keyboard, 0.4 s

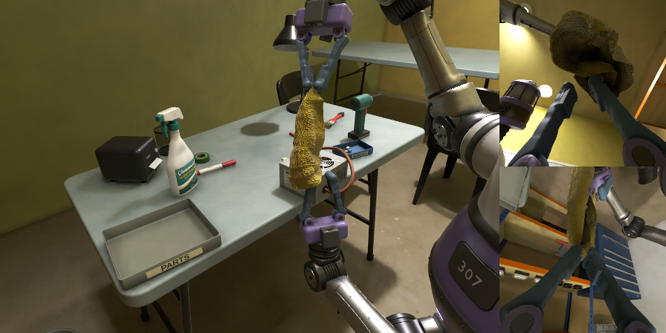R 101 149 552, -19 89 -41, 85 -7 -53, 2. L 115 332 529, -3 -98 19, -99 0 -15, 18. Camera 548, -3 48 88, 100 7 0

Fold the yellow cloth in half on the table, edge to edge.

R> x2 L> r7 w2
